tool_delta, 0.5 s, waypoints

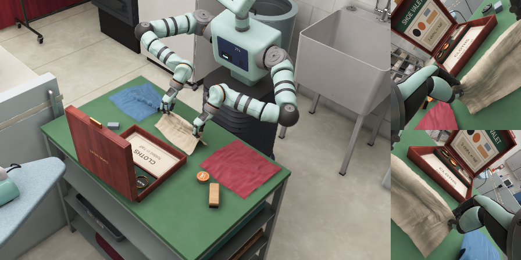R -73 1228 1481, 0 100 0, -74 0 -68, 1, tips 14 34 103, 19 45 105, 4 51 104. L 60 1228 1337, 0 100 0, 74 -1 68, 0, tips 13 -35 103, 19 -44 105, 4 -48 104. Base. Camera 2100, 3 67 74, 100 -4 0

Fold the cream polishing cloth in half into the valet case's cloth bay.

R492557467500501491499t501511496i498490496m500498499 L507459467500500491500t502489496i498511495m499503498 B500500500
